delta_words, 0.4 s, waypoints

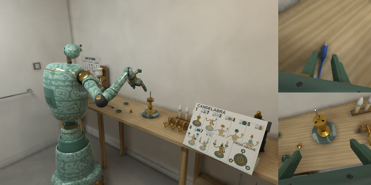R -2 420 1400, 39 77 50, 78 1 -62, 110. L -399 690 2009, 58 81 -6, -10 0 -99, 31. Base. Camera 726, 0 31 95, 100 1 0

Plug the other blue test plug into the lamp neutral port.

R right 0 L right 13 down 21 near 1 tipaway 0 B500500500
